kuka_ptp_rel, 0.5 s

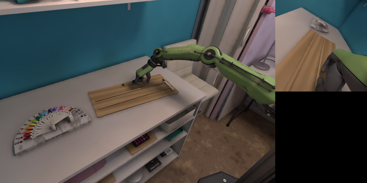R joints -51 111 40 51 112, 454 -687 45, 2 4 -100, 100 -1 2, 6, tips 17 31 107, 18 62 108, 6 43 74, -10 40 66. Torso joints 555. Base. Camera 752 70 659, -26 -73 -64, -95 30 4

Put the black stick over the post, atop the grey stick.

SET_base({forward -133.4, left 0.0, turn_left -0.10})
